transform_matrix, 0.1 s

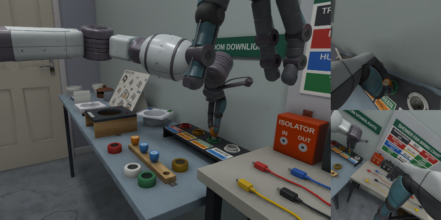R 552 -369 356, 0 0 -100, 100 0 0, 119, tips 21 -14 152, 30 130 154, 6 130 155. L 904 43 107, 1 1 -100, -60 -80 -2, 24, tips 22 -33 153, 30 -78 154, 6 -77 155. Base. Camera 332 -561 379, 49 83 -25, 86 -50 1
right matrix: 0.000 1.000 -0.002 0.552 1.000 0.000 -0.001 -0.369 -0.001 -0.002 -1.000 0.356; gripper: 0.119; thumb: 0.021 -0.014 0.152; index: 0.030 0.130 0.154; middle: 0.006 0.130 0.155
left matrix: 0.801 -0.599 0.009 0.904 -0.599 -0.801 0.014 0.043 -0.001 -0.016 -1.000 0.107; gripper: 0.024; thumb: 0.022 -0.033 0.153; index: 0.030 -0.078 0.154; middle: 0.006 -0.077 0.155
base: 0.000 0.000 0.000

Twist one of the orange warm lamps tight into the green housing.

left matrix: 0.801 -0.599 0.010 0.904 -0.599 -0.801 0.013 0.043 0.000 -0.016 -1.000 0.088; gripper: 0.010; thumb: 0.022 -0.041 0.151; index: 0.030 -0.075 0.153; middle: 0.006 -0.073 0.153
